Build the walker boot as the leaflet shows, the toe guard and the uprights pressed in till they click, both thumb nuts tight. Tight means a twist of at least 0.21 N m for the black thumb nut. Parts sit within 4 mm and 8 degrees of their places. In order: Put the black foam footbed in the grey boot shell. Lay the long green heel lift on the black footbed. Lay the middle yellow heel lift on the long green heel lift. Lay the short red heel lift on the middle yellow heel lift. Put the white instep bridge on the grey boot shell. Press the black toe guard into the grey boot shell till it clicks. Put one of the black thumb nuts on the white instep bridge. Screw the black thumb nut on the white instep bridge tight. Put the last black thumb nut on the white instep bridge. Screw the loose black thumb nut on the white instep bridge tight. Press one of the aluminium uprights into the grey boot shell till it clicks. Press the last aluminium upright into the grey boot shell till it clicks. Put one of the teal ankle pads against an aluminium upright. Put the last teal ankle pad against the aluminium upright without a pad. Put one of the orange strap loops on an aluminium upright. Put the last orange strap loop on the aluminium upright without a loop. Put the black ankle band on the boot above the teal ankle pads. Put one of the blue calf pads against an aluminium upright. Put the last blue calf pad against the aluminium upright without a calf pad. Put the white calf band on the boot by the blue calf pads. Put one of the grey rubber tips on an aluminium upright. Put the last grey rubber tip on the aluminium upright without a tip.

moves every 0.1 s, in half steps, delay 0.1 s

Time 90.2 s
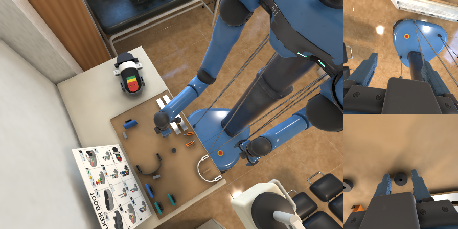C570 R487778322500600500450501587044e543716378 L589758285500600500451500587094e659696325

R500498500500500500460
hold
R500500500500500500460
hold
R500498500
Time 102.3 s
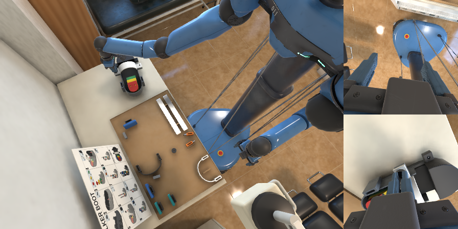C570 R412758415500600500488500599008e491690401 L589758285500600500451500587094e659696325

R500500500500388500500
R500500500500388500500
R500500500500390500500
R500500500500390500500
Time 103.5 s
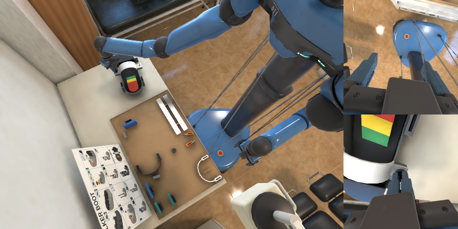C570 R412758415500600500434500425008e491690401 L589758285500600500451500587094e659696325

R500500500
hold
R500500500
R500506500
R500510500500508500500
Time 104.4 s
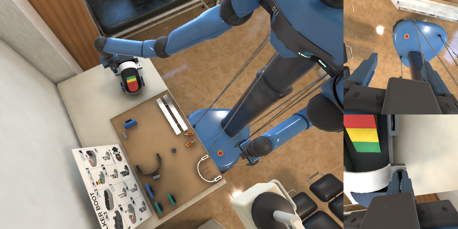C570 R412758415499600500408499460008e491690401 L589758285500600500451500587094e659696325

R502508500500612498500
R502508498500612500500
R502508498500612500500
R500508498498614500500
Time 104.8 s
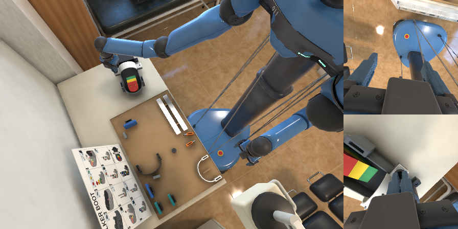C570 R412758415499600500409499543007e491690401 L589758285500600500451500587094e659696325

R500508498498614500500
R500508498500612498500
R500508498500610498500
R500508496498612500500
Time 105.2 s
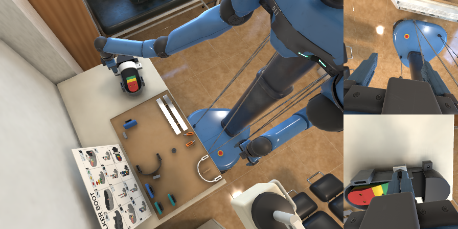C570 R413758415500600500473500596007e490690401 L589758285500600500451500587094e659696325

R500508498498612500500
R500508498500612500500
R500508498500612500500
R500508498498612500500
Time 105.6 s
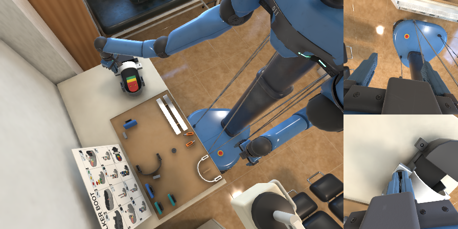C570 R413758415500600500554500584007e490690401 L589758285500600500451500587094e659696325

R500508498498612500500
R500508498500612500500
R500508498500612500500
R500508498500612500500
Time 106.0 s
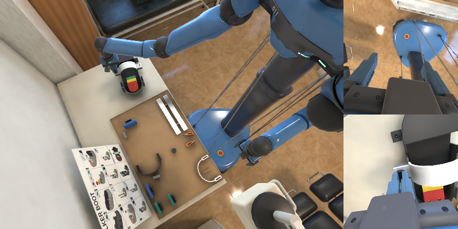C570 R413758415500600500599500515008e491690401 L589758285500600500451500587094e659696325

R500508498498612500500
R498508498498612500500
R498508498500612500500
R500508498500612500500
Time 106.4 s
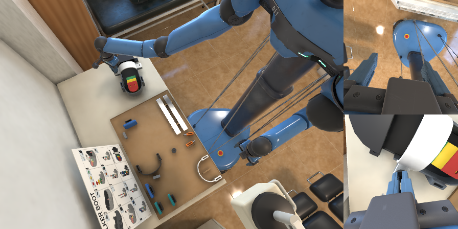C570 R413758415500600500577500436008e490690401 L589758285500600500451500587094e659696325

R500508498500612500500
R498508498500604500500
R498508498500566500500
hold
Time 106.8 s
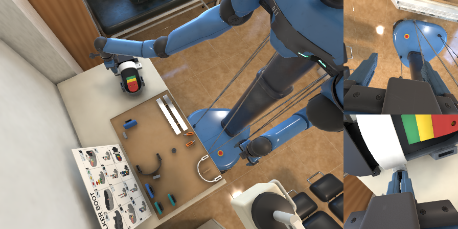C570 R413759415500600500510500400008e490690401 L589758285500600500451500587094e659696325

hold
hold
R500502500
R500496500498494500500
R498496500498454500500
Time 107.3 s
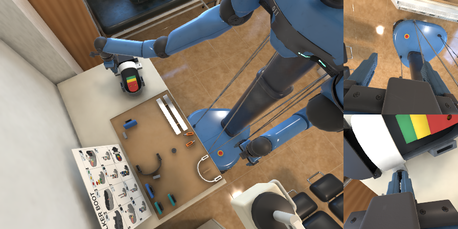C570 R413758415500600500505500400008e491690401 L589758285500600500451500587094e659696325

R500496500500410502500
R500498500500392502500
R502498500500390500500
R500498500500390500500
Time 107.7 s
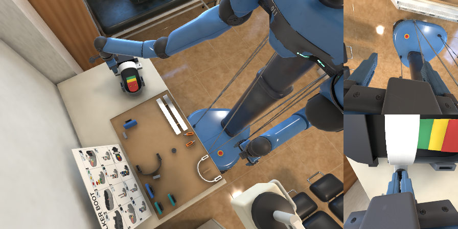C570 R412758415500600500558500418008e491690401 L589758285500600500451500587094e659696325

R500500500500390500500
R500500500500390500500
R500500500500390500500
R500500500500388500500
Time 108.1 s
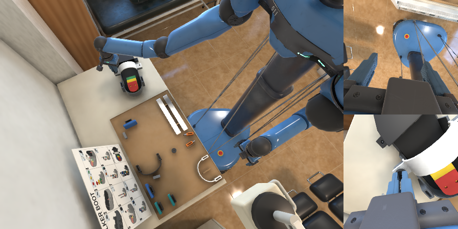C570 R413758415500600500599500489008e491690401 L589758285500600500451500587094e659696325

R500500500500388500500
R500500500500390500500
R500500500500390500500
R500500500500390500500
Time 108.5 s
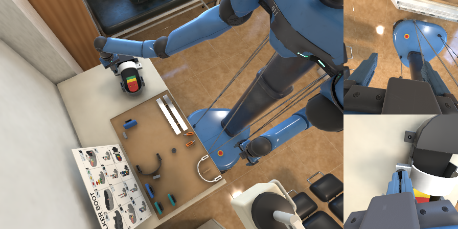C570 R412758415500600500580500560008e491690401 L589758285500600500451500587094e659696325

R500500500500390500500
R500498500500390500500
R502498500500390500500
R502500500500390500500
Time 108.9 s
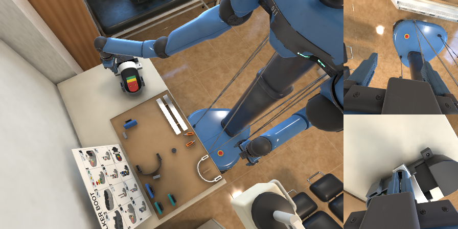C570 R412758415500600500498500600008e491690401 L589758285500600500451500587094e659696325

R500500500500388500500
R500500500500388500500
R500500500500390500500
R500500500500390500500
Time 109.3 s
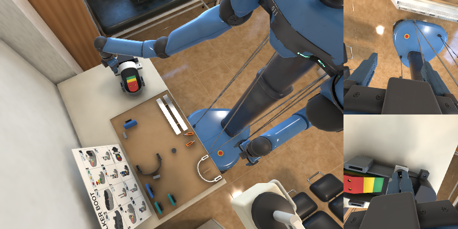C570 R413758415500600500423500564008e491690401 L589758285500600500451500587094e659696325

R500498500500390500500
R500498500500390500500
R500500500500390502500
R500500500500390502500
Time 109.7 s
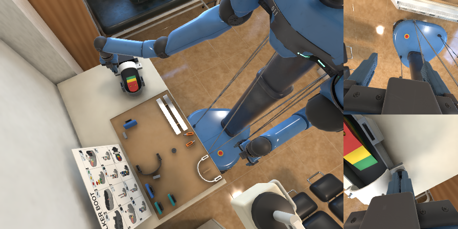C570 R412758415500600500401500485008e491690401 L589758285500600500451500587094e659696325

R500500500500396500500
R500498500500436500500
R500500500500478500500
hold
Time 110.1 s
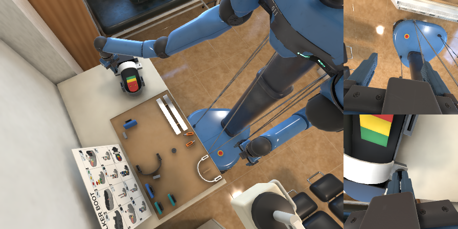C570 R412758415500600500434500425008e491690401 L589758285500600500451500587094e659696325

hold
R500504500
R500510500500508500500
R502508500500548500500
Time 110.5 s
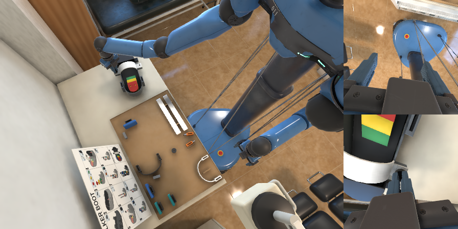C570 R412758415500600500435500424008e491690401 L589758285500600500451500587094e659696325

R502508500500590500500
R502508500500608498500
R502508498500612498500
R502508498500612500500
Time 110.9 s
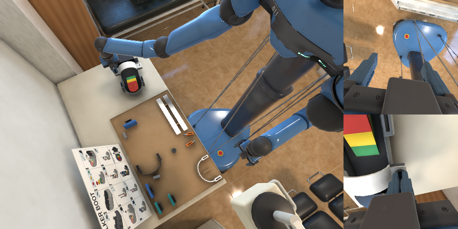C570 R412759415500600500404500470008e490690401 L589758285500600500451500587094e659696325

R502508498498612500500
R500508498498612500500
R500508498500614498500
R500508498500612498500
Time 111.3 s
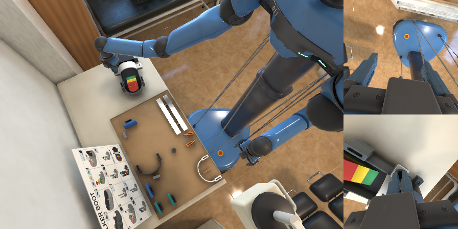C570 R413759415499600500415500552008e491690401 L589758285500600500451500587094e659696325

R500508498500612500500
R500508498500612500500
R500508498498612500500
R498508498498612500500
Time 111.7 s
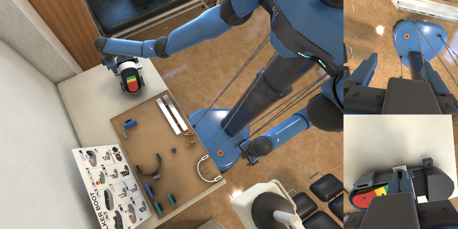C570 R413759415500600500473500596007e490690401 L589758285500600500451500587094e659696325

R498508498500612500500
R500508498500612500500
R500508498500612500500
R498508498500612500500
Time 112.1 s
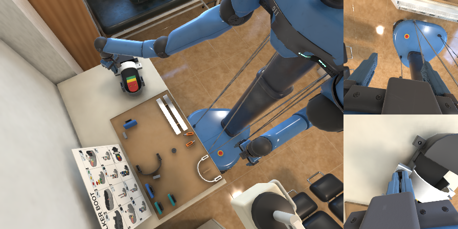C570 R413759415500600500563500578008e490690401 L589758285500600500451500587094e659696325

R498508498500612500500
R500508500500612500500
R500508500498612500500
R500508500500612500500
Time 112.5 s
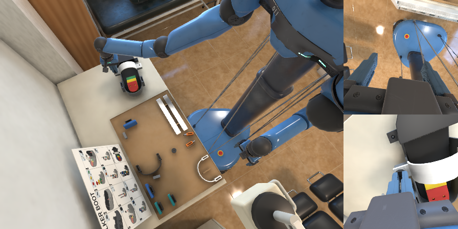C570 R413759415500600500600500505008e490689401 L589758285500600500451500587094e659696325

R500508500500612500500
R500508500500612500500
R500508498500612500500
R500508498500612500500
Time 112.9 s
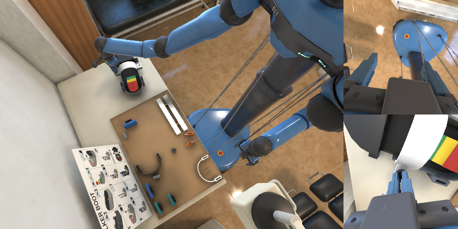C570 R413759415500600500569500428007e490690401 L589758285500600500451500587094e659696325

R500508498500604500500
R500508500500566500500
R500508500500524500500
hold
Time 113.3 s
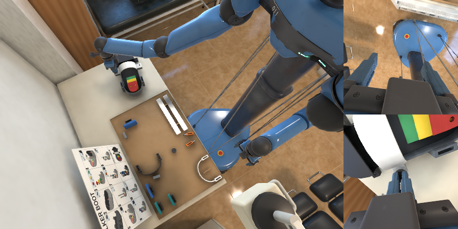C570 R413759415500600500507500400007e490690401 L589758285500600500451500587094e659696325

hold
R500502498
R500496498500492500500
R500496498500452500500
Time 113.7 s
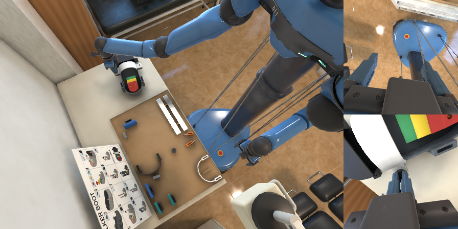C570 R413759415500600500505500400007e491690401 L589758285500600500451500587094e659696325

R500496500500412500500
R502498500500394500500
R500498500500390500500
R500500500498390500500
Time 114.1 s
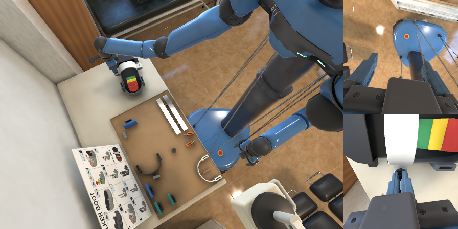C570 R412758415500600500557500418008e491690401 L589758285500600500451500587094e659696325

R500500502498390500500
R500500502500388500500
R500500500500388500500
R500500498500390500500
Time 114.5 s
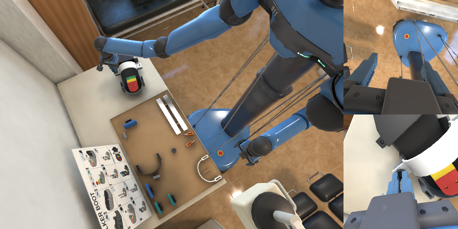C570 R412758415500600500599500489008e491690401 L589758285500600500451500587094e659696325

R500498500500390502500
R500498500500388502500
R502500500500390500500
R500500500500390500500
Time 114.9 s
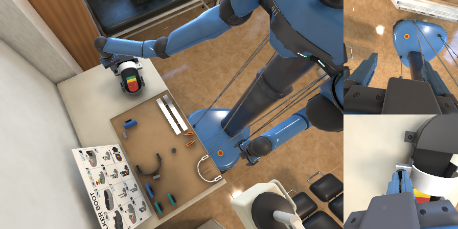C570 R412758415499600500573501568008e491690401 L589758285500600500451500587094e659696325

R500500500500390500500
R500500500500390500500
R500500500500388500500
R500498500500390500500
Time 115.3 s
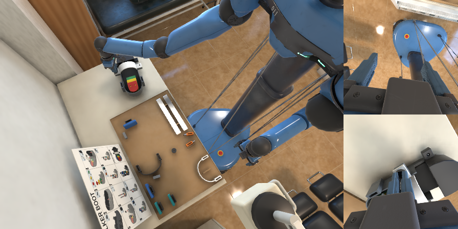C570 R412758415500600499498501600008e491690401 L589758285500600500451500587094e659696325

R500498500500390500500
R500500500500390502500
R500500500500390502500
R502500500502388500500
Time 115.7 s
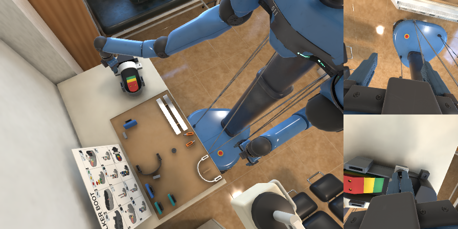C570 R412758415500600499424500565008e491690401 L589758285500600500451500587094e659696325

R500500500502388500500
R500500500500390500500
R500498500500390500500
R500500500500390500500
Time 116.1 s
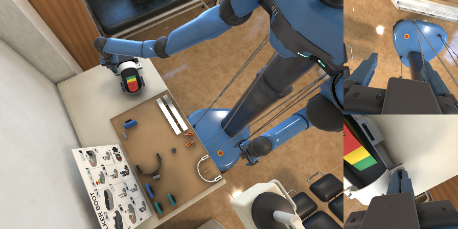C570 R412758415500600500401500485008e491690401 L589758285500600500451500587094e659696325

R500500500500398500500
R500498500500436500500
R500498500500478500500
R500500500
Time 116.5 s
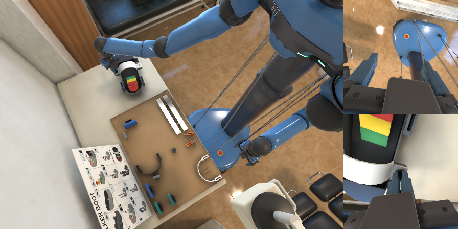C570 R412758415500600500433500425008e491690401 L589758285500600500451500587094e659696325

hold
hold
R502506500
R502510500500508500500
R500508500500548500500
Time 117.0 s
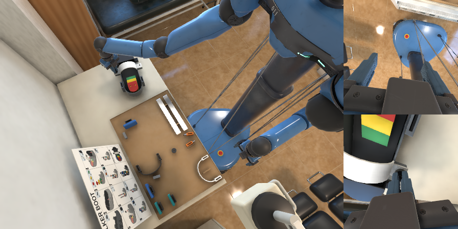C570 R412759415500600500435500424008e491690401 L589758285500600500451500587094e659696325

R500508500500590500500
R500508500500608500500
R500508500500612500500
R502508500498612500500
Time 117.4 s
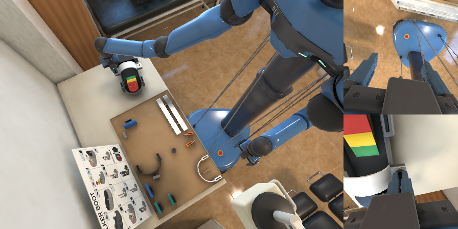C570 R412759415500600500404500471008e490690401 L589758285500600500451500587094e659696325

R502508500498612500500
R500508498500612498500
R500508498500612498500
R500508498500612500500
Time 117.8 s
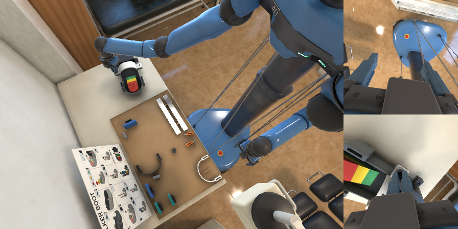C570 R412759415500600500415500552008e490690401 L589758285500600500451500587094e659696325

R500508498500612500500
R500508498498612500500
R500508498498614500500
R500508498500612500500
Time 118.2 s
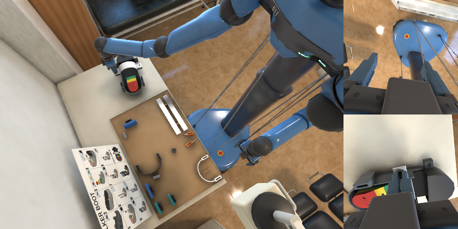C570 R413759415500600500483500598007e490690401 L589758285500600500451500587094e659696325

R500508498500612500500
R500508498498612500500
R500508498498612500500
R500508498500612500500
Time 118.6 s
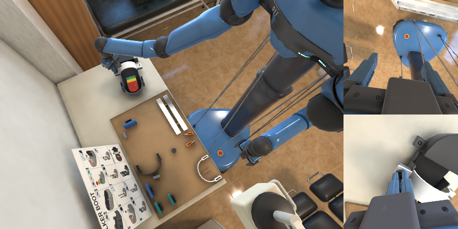C570 R413759415500600500563500578008e491690401 L589758285500600500451500587094e659696325

R500508498500612500500
R498508498500614500500
R498508498498612500500
R500508498498612500500
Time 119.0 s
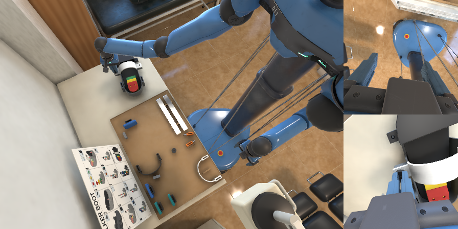C570 R413759415500600500600500504008e490690401 L589758285500600500451500587094e659696325

R500508500500612500500
R498508498500612500500
R500508498500612500500
R500508498500612500500
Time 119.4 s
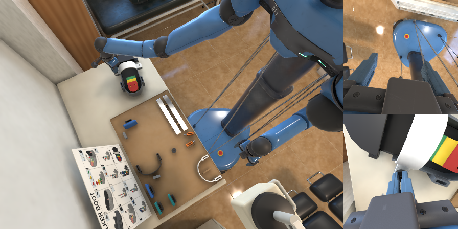C570 R413759415500600500569500428008e490690401 L589758285500600500451500587094e659696325

R500508498500606500500
R500508500500566500500
hold
R500508500500504500500
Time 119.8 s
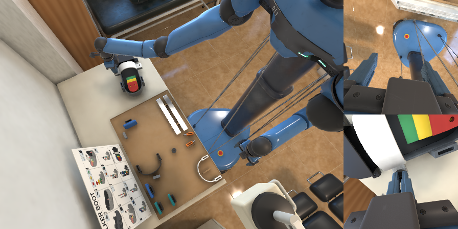C570 R413759415500600500507500400007e490690401 L589758285500600500451500587094e659696325

hold
R498506498
R498502498
R500496498500492500500
R500496500500454500500
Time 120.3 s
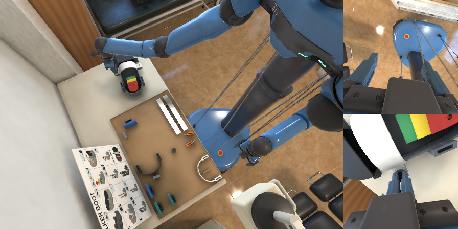C570 R413759415500600500505500400007e490690401 L589758285500600500451500587094e659696325

R500498500500412500500
R500498500500394500500
R500498500498390500500
R500498500498388500500
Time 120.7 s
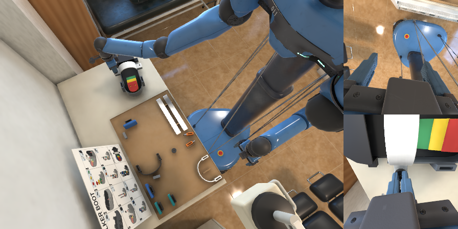C570 R412758415500600500557500418008e491690401 L589758285500600500451500587094e659696325

R500500500500390502500
R500500500500390502500
R500500500500388500500
R500500500500390500500
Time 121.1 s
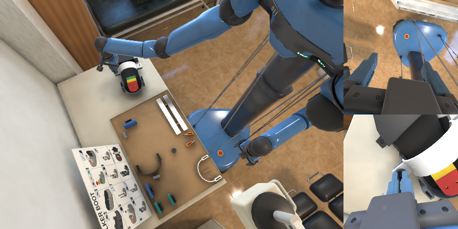C570 R412758415499600500599500489008e491690401 L589758285500600500451500587094e659696325

R502500500500390500500
R502500500500390500500
R500500500500390500500
R500500500500388500500
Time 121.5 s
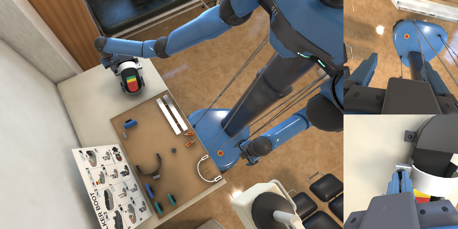C570 R413758415500600499574501567008e491690401 L589758285500600500451500587094e659696325

R500498500500390500500
R500498500500390500500
R500500500500390502500
R500500500500388502500
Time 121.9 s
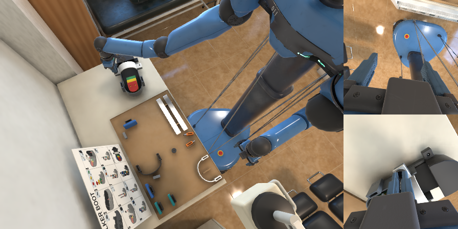C570 R412758415500600499498501600008e491690401 L589758285500600500451500587094e659696325

R500500500500388500500
R500500500502390500500
R500500500502390500500
R502498500500390500500
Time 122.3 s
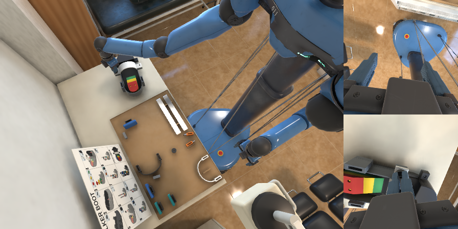C570 R412758415500600500423500564008e491690401 L589758285500600500451500587094e659696325

R500498500500390500500
R500500500500390500500
R500500500500390500500
R500500500500388500500
